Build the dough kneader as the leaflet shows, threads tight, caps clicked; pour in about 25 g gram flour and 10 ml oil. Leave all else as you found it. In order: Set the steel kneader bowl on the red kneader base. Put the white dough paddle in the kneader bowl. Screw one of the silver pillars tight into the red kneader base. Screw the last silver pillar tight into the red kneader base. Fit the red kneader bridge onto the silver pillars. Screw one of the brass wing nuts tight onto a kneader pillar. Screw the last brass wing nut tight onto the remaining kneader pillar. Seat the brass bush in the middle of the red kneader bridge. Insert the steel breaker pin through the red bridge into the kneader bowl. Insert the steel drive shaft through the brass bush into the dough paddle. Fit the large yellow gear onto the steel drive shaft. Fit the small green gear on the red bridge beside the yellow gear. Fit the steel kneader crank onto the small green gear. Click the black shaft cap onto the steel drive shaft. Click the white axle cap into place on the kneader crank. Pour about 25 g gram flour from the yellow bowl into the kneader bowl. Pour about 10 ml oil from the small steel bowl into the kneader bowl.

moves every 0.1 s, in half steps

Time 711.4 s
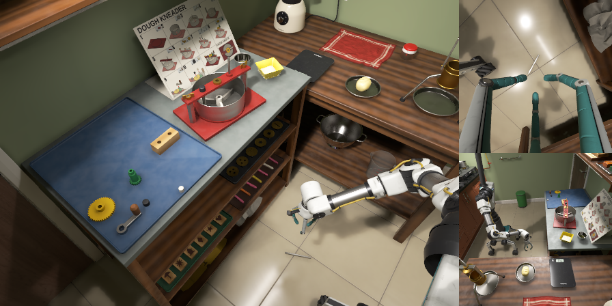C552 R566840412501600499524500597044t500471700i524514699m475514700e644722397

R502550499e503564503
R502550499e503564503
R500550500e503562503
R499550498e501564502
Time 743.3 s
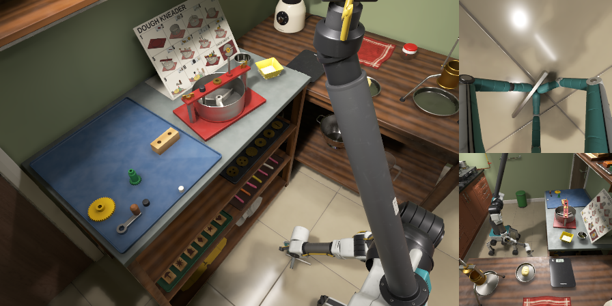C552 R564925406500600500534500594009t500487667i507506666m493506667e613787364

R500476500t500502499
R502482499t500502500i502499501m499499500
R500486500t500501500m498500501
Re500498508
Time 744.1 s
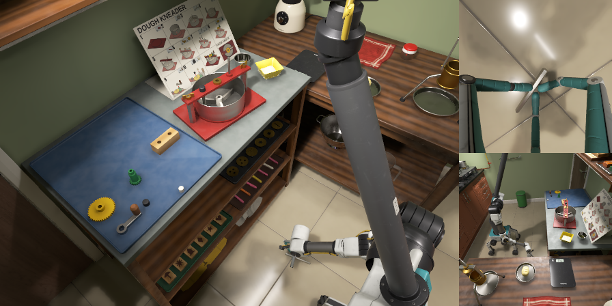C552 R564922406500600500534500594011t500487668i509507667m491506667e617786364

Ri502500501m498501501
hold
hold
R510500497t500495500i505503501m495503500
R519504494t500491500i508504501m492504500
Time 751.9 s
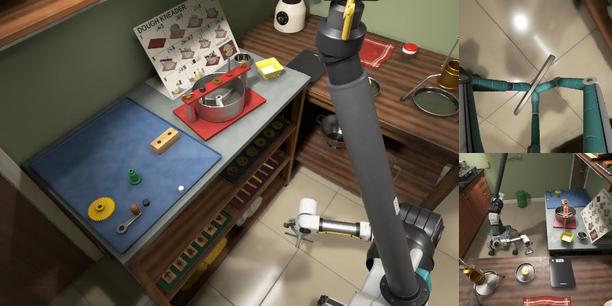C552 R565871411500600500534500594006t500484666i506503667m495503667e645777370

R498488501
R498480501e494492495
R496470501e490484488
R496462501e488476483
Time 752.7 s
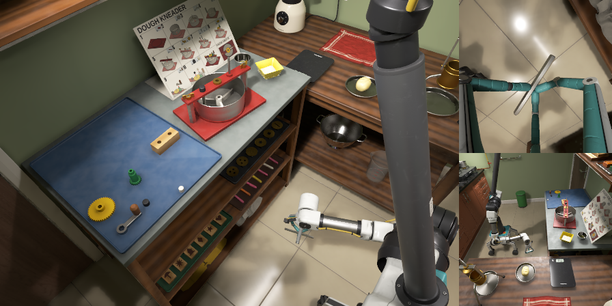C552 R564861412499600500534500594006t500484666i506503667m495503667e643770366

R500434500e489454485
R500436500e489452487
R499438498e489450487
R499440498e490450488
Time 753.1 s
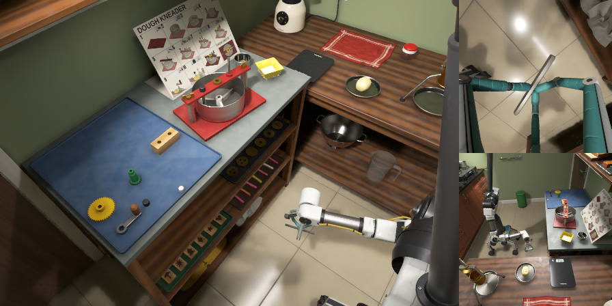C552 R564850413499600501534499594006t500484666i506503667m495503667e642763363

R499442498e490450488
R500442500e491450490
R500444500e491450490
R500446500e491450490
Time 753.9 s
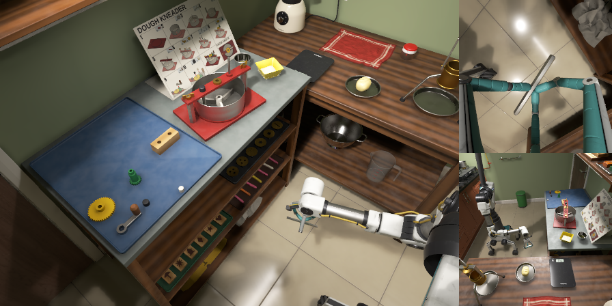C552 R564832413499600501534499594006t500484666i506503667m495503667e639746360

R499448498e491448492
R501448497e491448492
R501446497e491448492
R501446497e491446492
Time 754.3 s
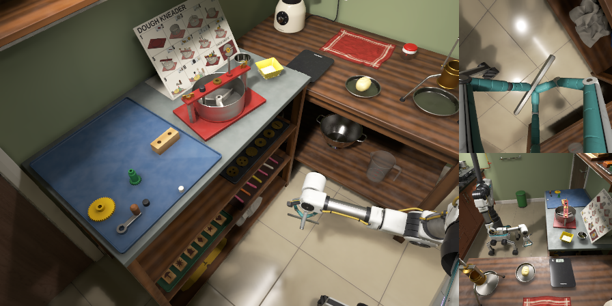C552 R564824412499600501534499594006t500484666i506503667m495503667e638737358

R501442497e491444492
R501440497e491444492
R501442497e492444494
R501444497e492444494
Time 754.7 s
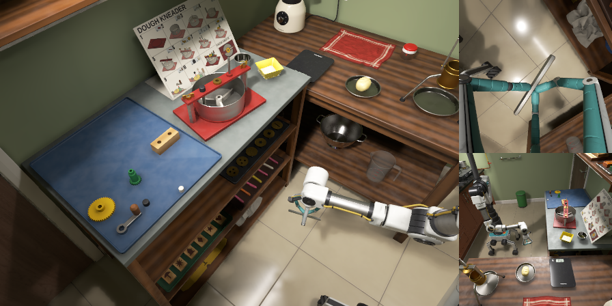C552 R564816412499600501534499594006t500484666i506503667m495503667e637728356

R501444497e492444494
R501442497e492444494
R501444497e490444495
R501444497e490444495
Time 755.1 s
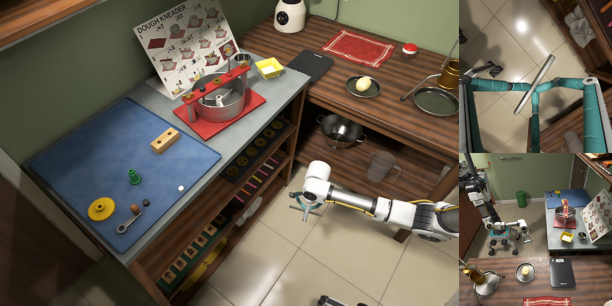C552 R565807412499600501534499594006t500484666i506503667m495503667e636719355

R501444497e490444495
R501442497500500500500e490444495
R503444497e490444495
R501442497e490444495
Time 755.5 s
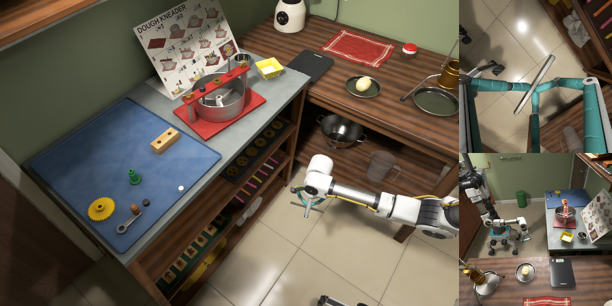C552 R565797412499600501534499594006t500484666i506503667m495503667e635710353

R501442497e490444495
R501442497499500498500e490444495
R501444497e490446495
R501446497e490448495
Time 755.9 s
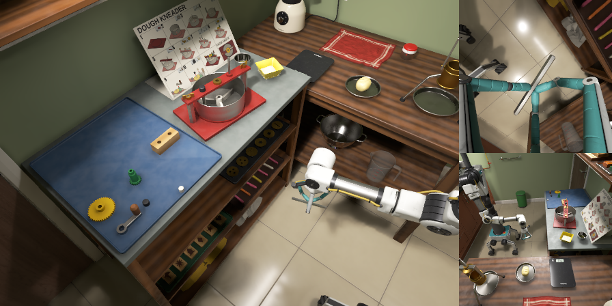C552 R565788412500600500534500594006t500484666i506503667m495503667e634701352

R501448497e489448493
R501450497e489446493
R501454497e489446493
R501458497e487450493
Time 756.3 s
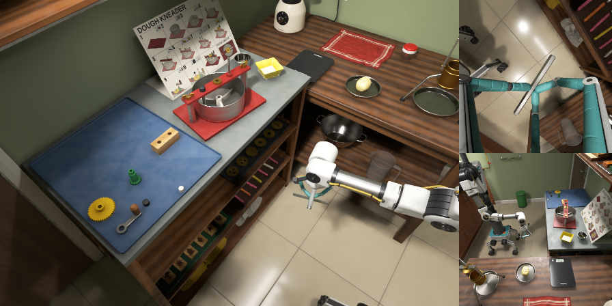C552 R565781412500600500534500594006t500484666i506503667m495503667e632692351

R499466498e487462493
R501476497e489476491
Re489490493
hold
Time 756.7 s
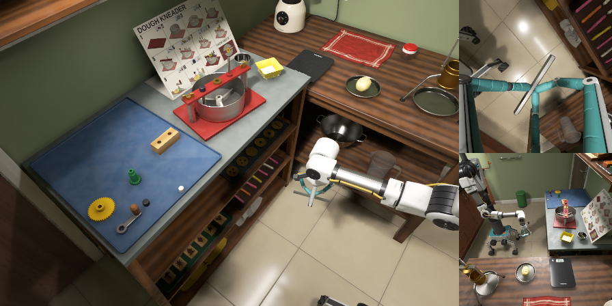C552 R565776412500600500534500594006t500484666i506503667m495503667e630687349

hold
hold
R497486497
R494474495501500502500
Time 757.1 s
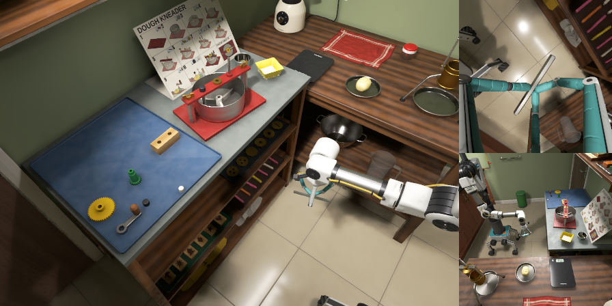C552 R566776412500600500534500594006t500484666i506503667m495503667e630687348

R487454493502500506500
R482436491502500508500
R477418488503500510500
R474406485503500510500
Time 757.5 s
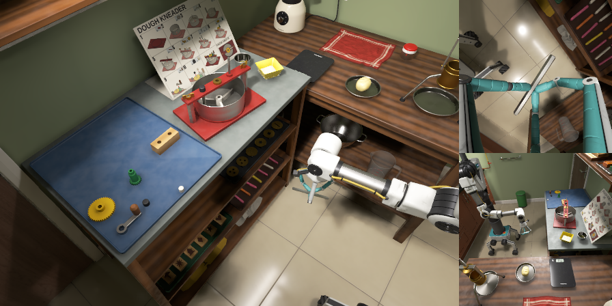C552 R563767411496600501534500594006t500484666i506503667m495503667e632688347

R472398486503500510500
R470398484503500510500
R468398485504500511500
R464400484504500511500e492500502
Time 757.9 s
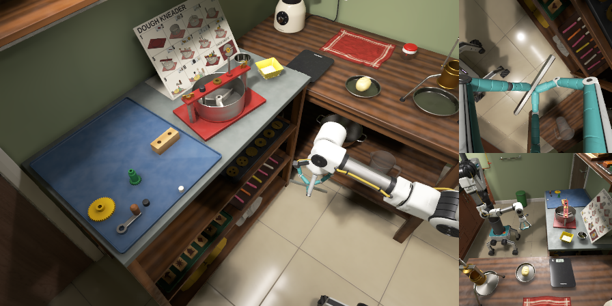C552 R557751409490599504534500594006t500484666i506503667m495503667e632688345

R462400485504500511500
R457402484504500511500
R455404485504500511500
R451406484506500511500
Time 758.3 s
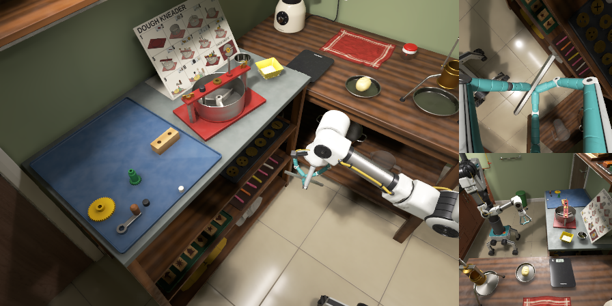C552 R550735407484598506534500594006t500484666i506503667m495503667e629688345

R449408485506500511500
R445410486504500511500
R443412486504502511500
R441414485504502513500
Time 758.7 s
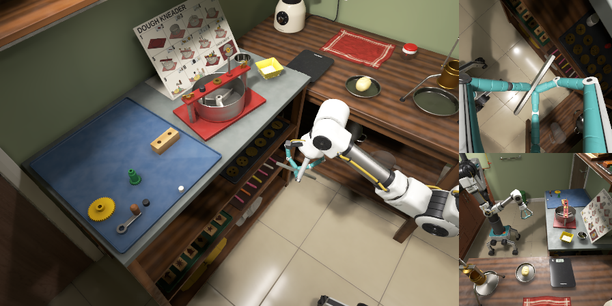C552 R541720405477597508535500594006t500484666i506503667m495503667e622687346

R436416484506502513500
R434418485504500513500e452486513
R433420486504500513500
R429422487504500513500
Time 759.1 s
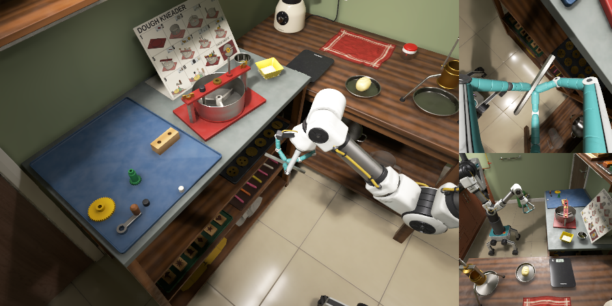C552 R531708403471595511535500594006t500484666i506503667m495503667e613685347

R428426485504502513500
R426428484506502513500
R426428484506502513500
R424428486506502513500
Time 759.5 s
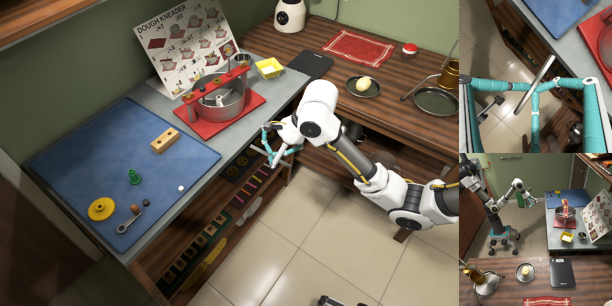C552 R517695401463592514536500593006t500484666i505503667m495503667e603682348

R429434487504502513500
R438442488504502511500
R453454490503500510500
R468466491502500508500
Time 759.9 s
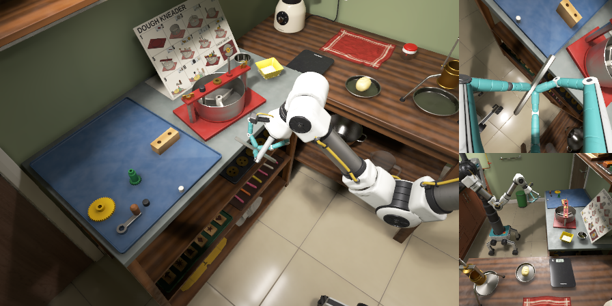C552 R505685400458589517537500593006t500484666i505503667m495503667e595678348

R483480493
hold
hold
hold
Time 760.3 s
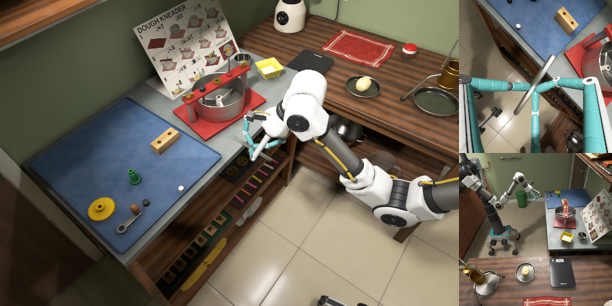C552 R503683399456588517537500593006t500484666i505503667m495503667e593677348

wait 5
B502501500
B510503500
R499498496 B521506500
B532510500
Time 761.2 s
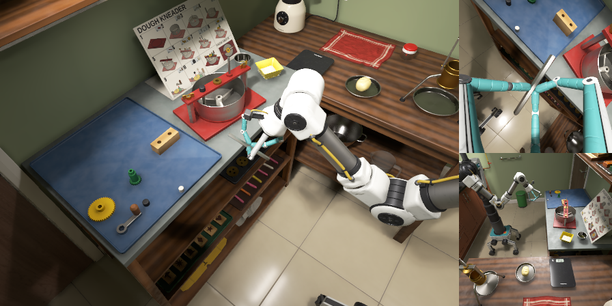C552 R500683401456588517537500593006t500484666i505503667m495503667e589677349

B542513500
B551515500
B558517500
B563519500
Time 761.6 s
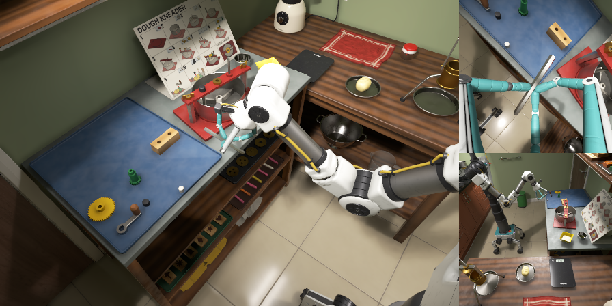C552 R480683408456588517537500593006t500484666i505503667m495503667e570677357

B566520500
B567520501
B566520501
B564519500
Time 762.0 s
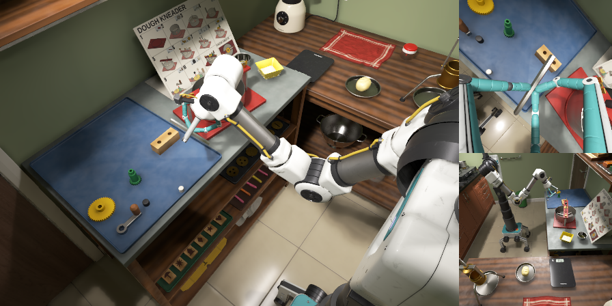C552 R453683419456588517537500593006t500484666i505503667m495503667e544677367

B560517500
B553515500
B545513500
B535511500
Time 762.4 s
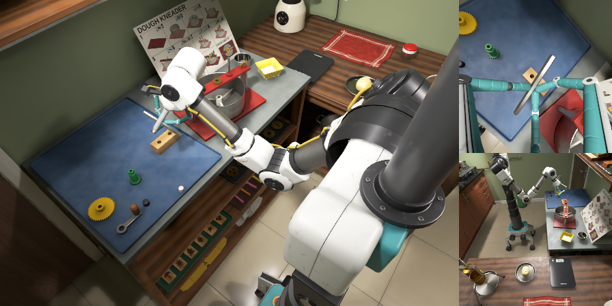C552 R432683428456588517537500593006t500484666i505503667m495503667e522678377

B525508500
B513504500
hold
hold
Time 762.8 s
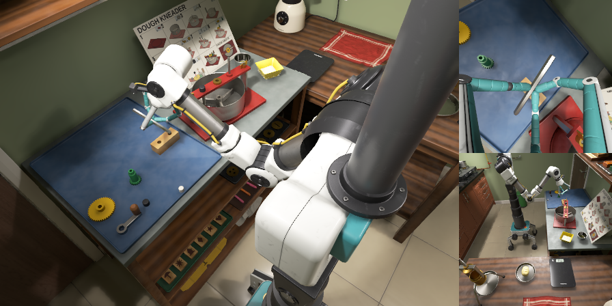C552 R425683430456588517537500593006t500484666i505503667m495503667e516678379

hold
hold
hold
hold
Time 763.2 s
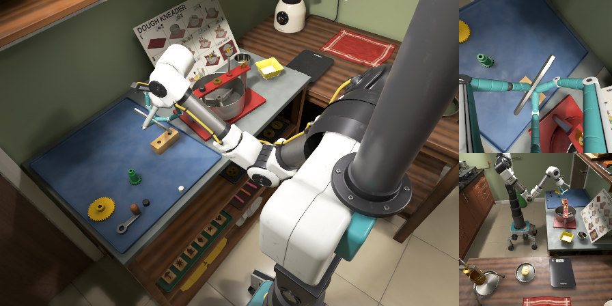C552 R426683431456588517537500593006t500484666i505503667m495503667e516678379

hold
hold
hold
R501496497502500508500
R501498496507500517500
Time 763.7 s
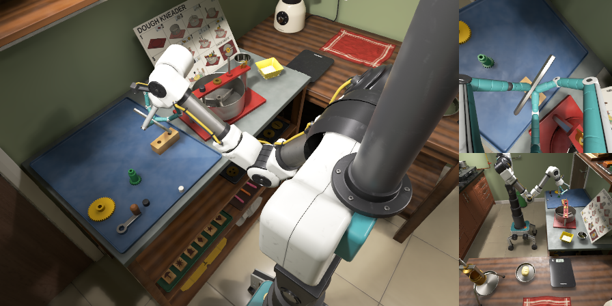C552 R426683430456588517537500593006t500484666i505503667m495503667e516678379

R503500497510500526500
R503502495514500531500
R503500497515500535500
R501500496516500539500
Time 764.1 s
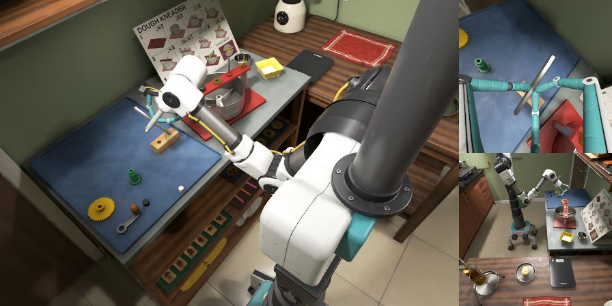C552 R425683431442578523537500593006t500484666i505503667m495503667e525683373

R501500497516500539500
R501502497516500539500
R501502497516500539500
R501502497516500539500
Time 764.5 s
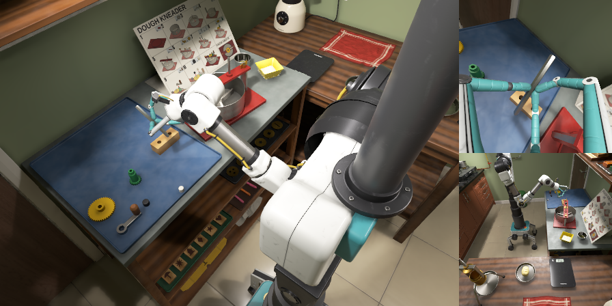C552 R424682431426561529537500593006t500484666i505503667m495503667e537689364

R501502496516500539500
R499502496516500539500
R499504498516500539500
R499504498516500539500
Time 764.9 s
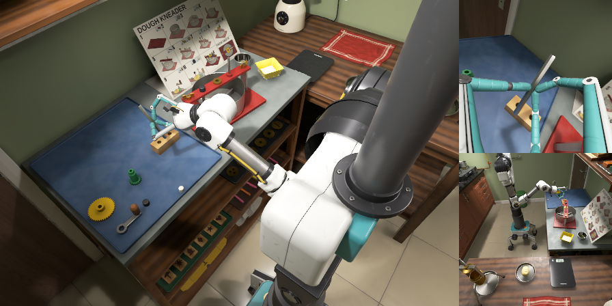C552 R423682431415541534537500593006t500484666i505503667m495503667e548692355

R499504498516500539500
R497504499516500539500
R496508499516500539500
R496512499516500539500
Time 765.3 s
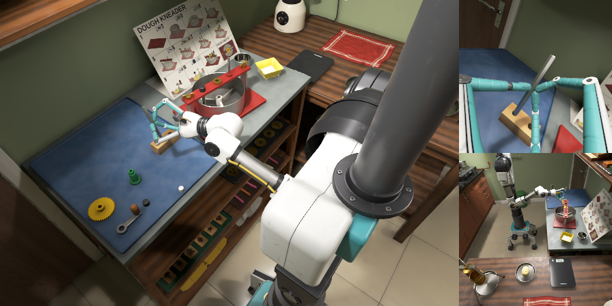C552 R422681432409518536537499593006t500484666i505503667m495503667e556692350

R497516499514500531500
R499518498509502522500
hold
R501506496502500506500
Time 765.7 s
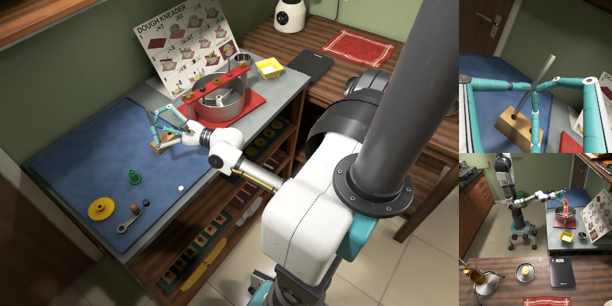C552 R421684432407502537537499593006t500484666i505503667m495503667e561692350

hold
hold
hold
R499496498
hold
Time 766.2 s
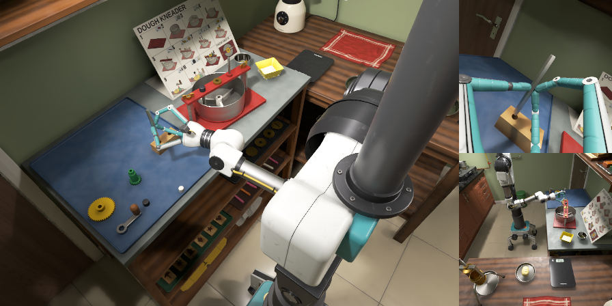C552 R422684432407501537537499593006t500484666i505503667m495503667e562692351

hold
hold
R502502499503500501500
R502506499505500503500
R503510501506500505500
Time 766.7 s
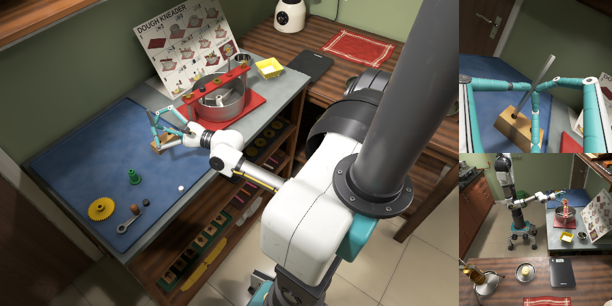C552 R422684432407500537537498593006t500484666i505503667m495503667e562692351

R502508499
R500506500503500503500
R499502498
hold
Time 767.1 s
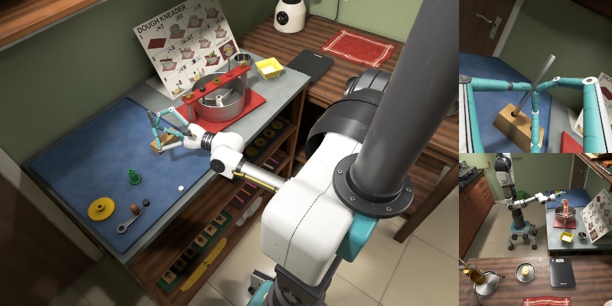C552 R422686433407497537537497593006t500484666i505503667m495503667e563692353

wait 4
R501496496
R500498494
R500502494
R501504496
R499508498
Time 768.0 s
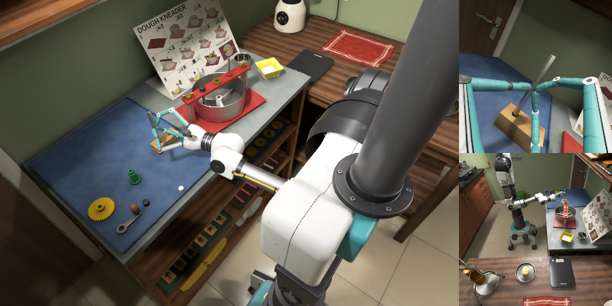C552 R422686432407497537537497593006t500484666i505503667m495503667e564692353

R499510498
R499512498
R501514497
R501514497
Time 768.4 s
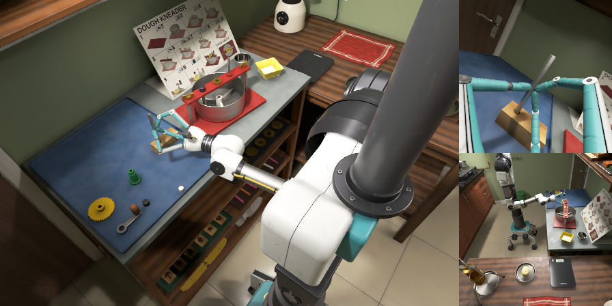C552 R422688432407497537537497593006t500484666i505503667m495503667e564692353

R501512497
R501508497
hold
R499506498
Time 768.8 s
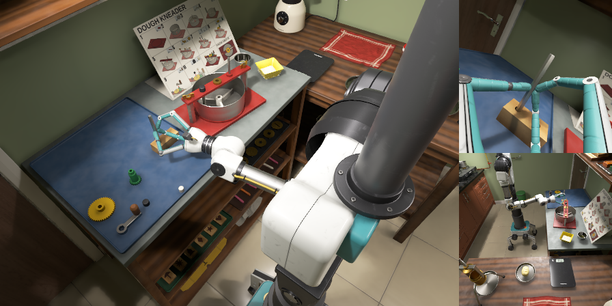C552 R422690432407498537537496593006t500484666i506503668m496502668e564692353

hold
hold
R499502498t500502499i496499497m502498497
R499500498t500498500i504503499m495503499
